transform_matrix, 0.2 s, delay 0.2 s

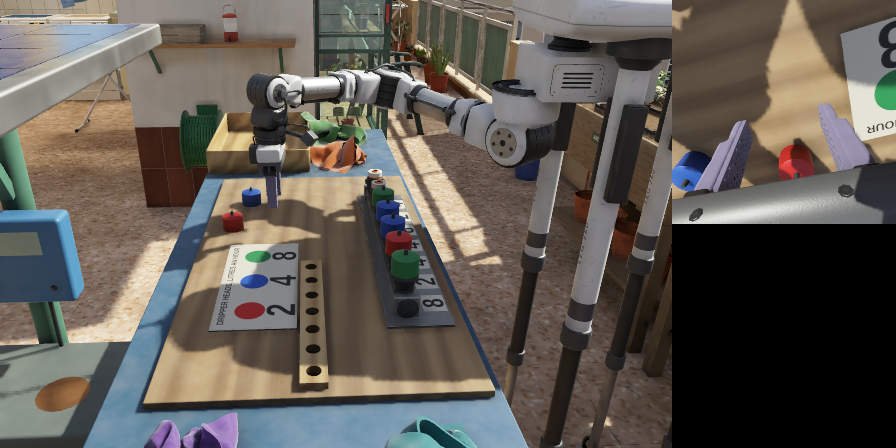R 744 8 92, -1 0 -100, -2 100 0, 60. Base. Camera 576 1125 548, 3 -91 -42, -100 -3 0
matrix: -1.000 -0.025 -0.014 0.744 -0.024 1.000 -0.004 0.008 0.014 -0.003 -1.000 0.092; gripper: 0.060
base: 0.000 0.000 0.000

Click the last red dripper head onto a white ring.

matrix: -1.000 -0.025 -0.005 0.831 -0.025 1.000 -0.005 0.006 0.005 -0.005 -1.000 0.076
